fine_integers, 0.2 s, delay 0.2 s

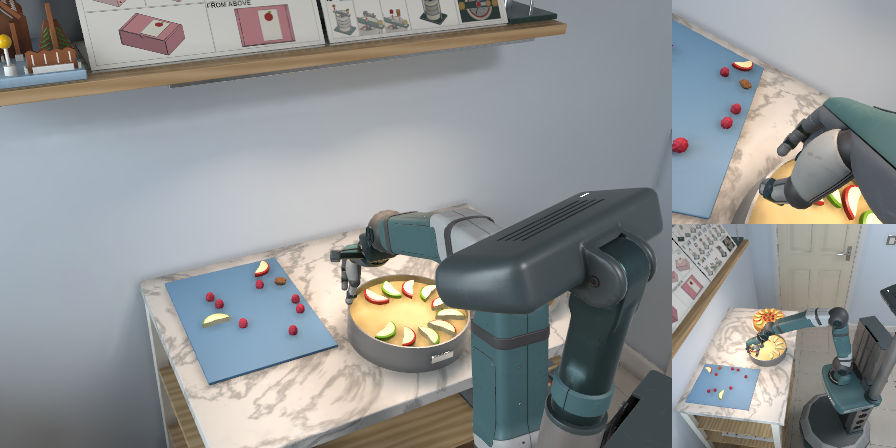R 547 -198 99, 9 14 -99, 80 -60 -1, 19, tips 15 23 124, 15 70 126, 6 44 74. Base. Camera -200 635 894, 59 -63 -50, -72 -69 1
54680,-19848,9915,-27357,-13577,-2220,1905,1462,2305,12421,1526,7045,12560,616,4375,7404,0,0,0

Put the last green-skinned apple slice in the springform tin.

64304,-11227,8663,-25477,-17334,-1535,1930,1472,2275,12422,1517,6950,12550,612,4394,7420,17,-1,-3
